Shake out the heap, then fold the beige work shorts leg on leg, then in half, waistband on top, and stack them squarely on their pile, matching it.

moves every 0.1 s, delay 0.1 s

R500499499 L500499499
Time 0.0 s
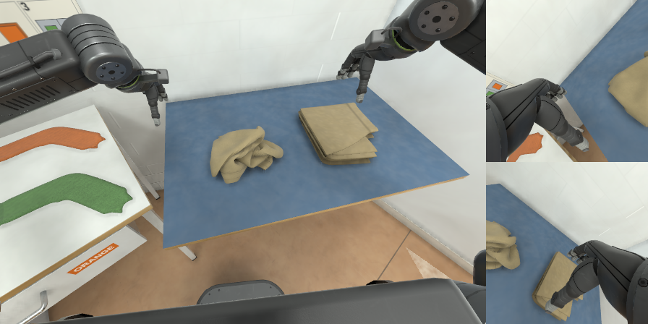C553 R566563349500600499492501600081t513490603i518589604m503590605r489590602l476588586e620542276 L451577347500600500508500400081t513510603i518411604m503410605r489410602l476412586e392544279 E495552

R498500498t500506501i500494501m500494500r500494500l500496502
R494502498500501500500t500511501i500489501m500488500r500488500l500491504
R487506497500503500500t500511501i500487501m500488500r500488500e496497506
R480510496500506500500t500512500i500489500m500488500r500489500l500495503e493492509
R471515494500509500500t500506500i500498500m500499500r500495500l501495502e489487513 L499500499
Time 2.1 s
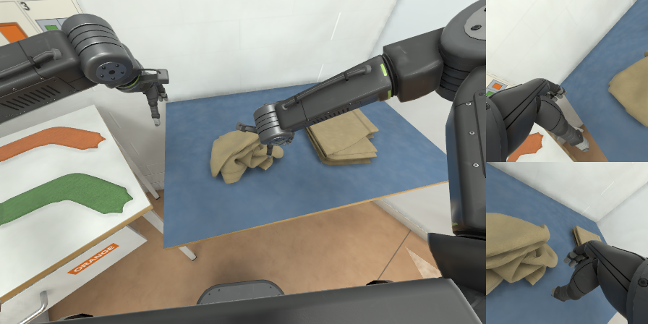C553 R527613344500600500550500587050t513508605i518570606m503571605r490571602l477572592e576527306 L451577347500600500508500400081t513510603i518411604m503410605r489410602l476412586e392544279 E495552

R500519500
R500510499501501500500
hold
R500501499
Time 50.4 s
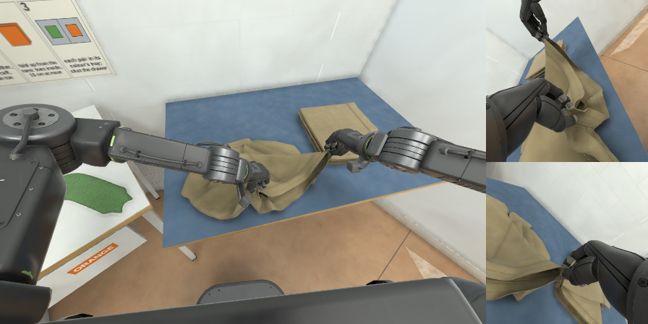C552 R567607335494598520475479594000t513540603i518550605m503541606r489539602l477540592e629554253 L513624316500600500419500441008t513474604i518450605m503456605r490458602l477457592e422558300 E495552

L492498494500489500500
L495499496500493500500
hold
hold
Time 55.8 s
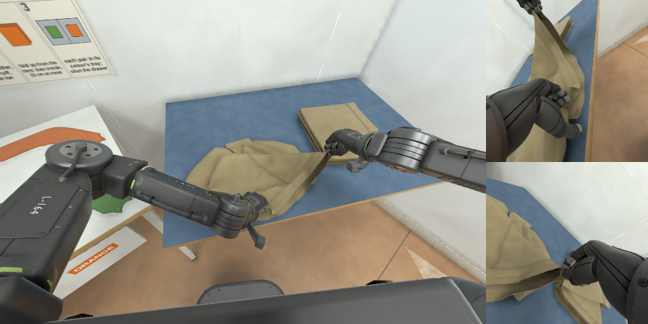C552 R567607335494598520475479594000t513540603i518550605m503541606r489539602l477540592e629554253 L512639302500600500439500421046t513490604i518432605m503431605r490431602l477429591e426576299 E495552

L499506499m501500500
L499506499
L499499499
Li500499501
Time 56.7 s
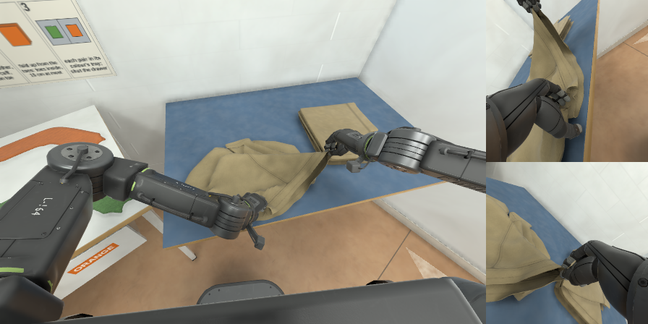C552 R567607335494598520475479594000t513540603i518550605m503541606r489539602l477540592e629554253 L512641302500600501439500421046t513490604i518431606m503431605r490431602l477429591e426577298 E495552

L500491499499496500500t500495501i500505500m500505500r500505500l500506500
L500487499499493500500t500495500i500505500m500505500
L500486499500490500500t500495500i500505500m500505500r500505500l500504500e509492505
L501489498500487500500t500495499m500502499r500506500l500505500e514488508
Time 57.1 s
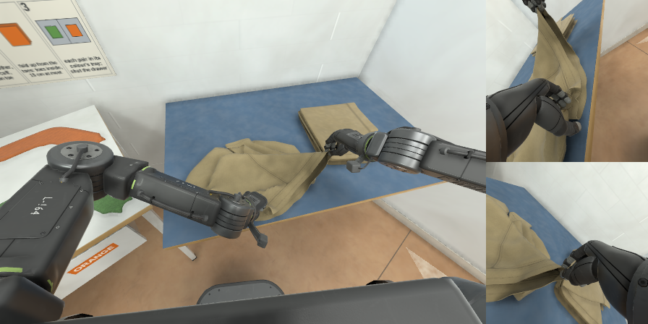C552 R567607335494598520475479594000t513540603i518550605m503541606r489539602l477540592e629554253 L512638302500600499444499417037t513486605i517436606m503436605r490435602l477435591e427576298 E495552

L502494496500486500500t501481496i500510498m500506499r500506500l500506500e518485510
L502498494500486500500t500497500i500503500m500502500r500502500l500502500e521488509
L502499492500487500500t499504501i500498500m500500501r500498500l500498500e523486509
L503499490500487500500e531475511
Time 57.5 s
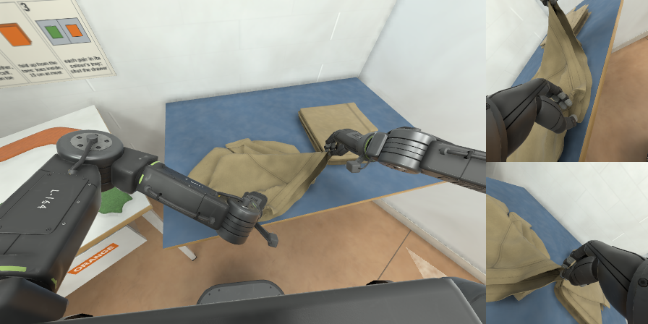C552 R567607335494598520475479594000t513540603i518550605m503541606r489539602l477540592e629554253 L513636301500600499457499410020t513474603i517443605m503440605r490441602l477440592e432572301 E495552

L502499489500487500500m500499500e539462512
L501499491500489500500t500502500l500499500e535464509
L501500493500493501500e528474505
L500499496500496501500e515487502
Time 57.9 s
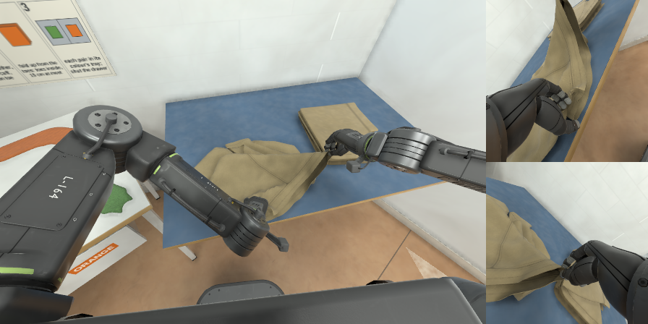C552 R567607335494598520475479594000t513540603i518550605m503541606r489539602l477540592e629554253 L514636297501600499472500404032t512483605i518438605m503439605r490438602l477437592e444562305 E495552

Le508493501
hold
hold
hold
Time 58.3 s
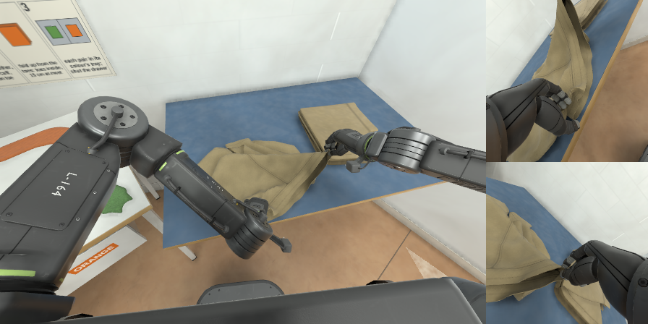C552 R567607335494598520475479594000t513540603i518550605m503541606r489539602l477540592e629554253 L514636297500600499474499403032t512483604i518438605m503439605r490438602l477437592e448558305 E495552

L499504499
L499509499
L499511501501501499500
L499509503
L499505507
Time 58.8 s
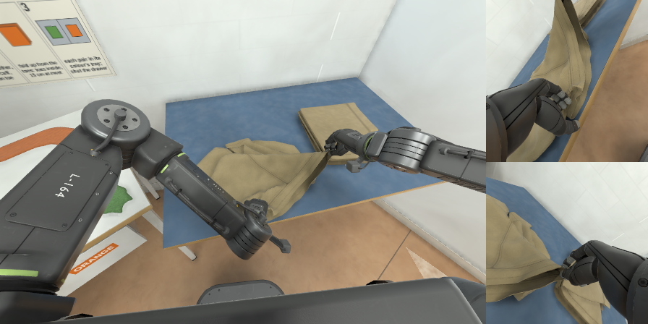C552 R567607335494598520475479594000t513540603i518550605m503541606r489539602l477540592e629554253 L514638297500600499474499403032t512483604i518438605m503439605r490438602l477437592e448560305 E495552

L499502509
L499501508
hold
hold
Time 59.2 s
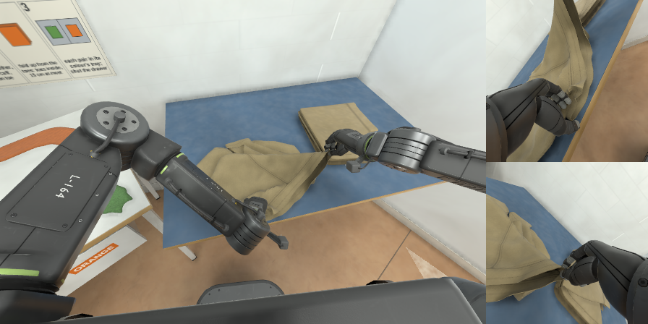C552 R567607335494598520475479594000t513540603i518550605m503541606r489539602l477540592e629554253 L514640300500600500473500404032t512483604i518438605m503439605r490438602l477437592e447561305 E495552

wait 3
L499500499
L499501499
L499502499
hold
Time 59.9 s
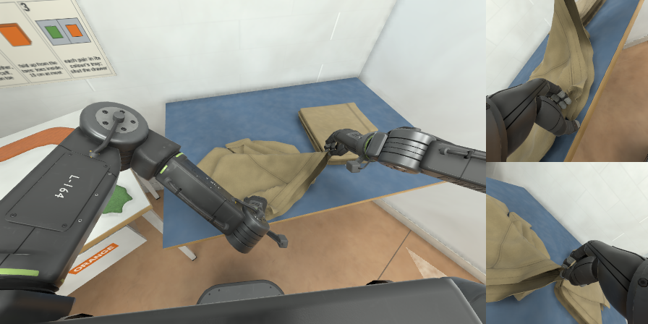C552 R567607335494598520475479594000t513540603i518550605m503541606r489539602l477540592e629554253 L514640300500600500473500404032t512483604i518438605m503439605r490438602l477437592e446561305 E495552

hold
L499501499
Lm500499500
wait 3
L500501499
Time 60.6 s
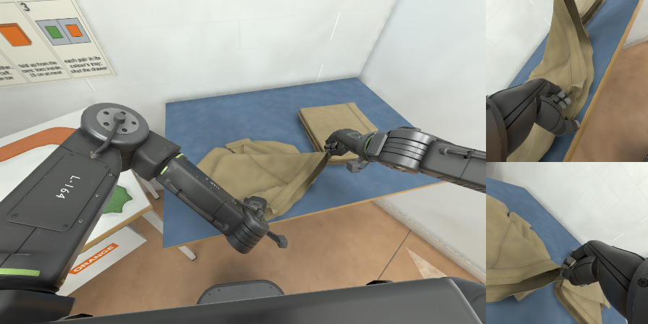C552 R567607335494598520475479594000t513540603i518550605m503541606r489539602l477540592e629554253 L514641300500600500473500404032t512483604i518438605m503439605r490438602l477437592e446561305 E495552

hold
L499501499
L499501499m500499501
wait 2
Lt500495500i500504500m500504500r500505500l500505500
Lm500505500
Lt500495500i500504500r500505500l500505500
